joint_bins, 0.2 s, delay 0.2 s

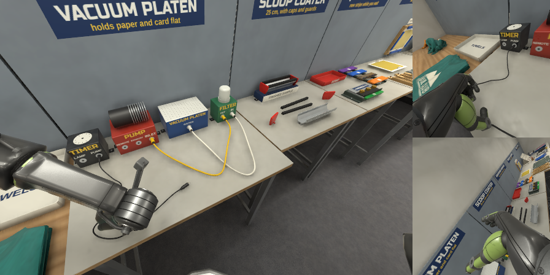R joints 111 52 -55 116 -128 92 -42, 499 -209 1430, 81 56 -19, 57 -82 -3, 96, tips 15 -12 123, 21 106 124, 4 106 125, -13 107 122, -28 104 102. L joints 96 29 -125 136 -117 106 19, 347 205 897, 31 -2 -95, -12 -99 -2, 24, tips 17 -20 106, 16 -74 107, 6 -44 74, -10 -40 66, -22 -39 59. Torso joints 429. Base. Camera 105 -11 1403, 71 -9 -69, -13 -99 0

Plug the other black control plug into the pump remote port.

127 129 128 129 128 128 129 255 128 128 128 128 128 128 128 128 128 128 128 128 128 128 128 130 109 129 110 118 113 93 64 128 128 128 128 128 128 128 128 128 128 128 128 128 128 128 129 128 128 128
